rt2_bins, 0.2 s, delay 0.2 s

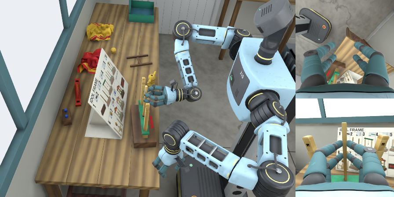R 496 -4 232, 99 15 1, 15 -99 -1, 4, tips 19 -10 130, 19 10 130, -19 10 130, -19 -10 130. L 402 330 190, -1 -2 -100, 84 54 -2, 43, tips 19 30 131, 19 -30 131, -19 -30 131, -19 30 131. Base. Camera 532 864 1098, -3 -70 -71, -100 -2 7

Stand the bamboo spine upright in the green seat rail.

0 128 128 128 128 128 128 255 128 128 128 128 128 128 128 128 128 128 128 128 128 128 128 128 128 128 155 128 128 128 128 128 128 128 128 128 128 128 128 128 128 128
